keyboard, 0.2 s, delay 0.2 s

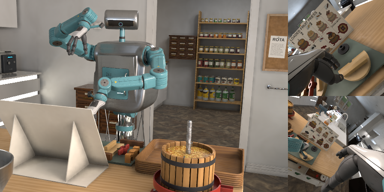R -338 82 1702, 0 100 0, -49 0 -87, 96, tips 15 -12 123, 21 106 124, 4 106 125. L -238 428 1477, 0 100 0, 34 0 94, 25, tips 15 -27 124, 24 -67 125, 6 -67 125. Base. Camera 506, 0 18 98, 100 -3 0

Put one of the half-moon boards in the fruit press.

L> f1 w1
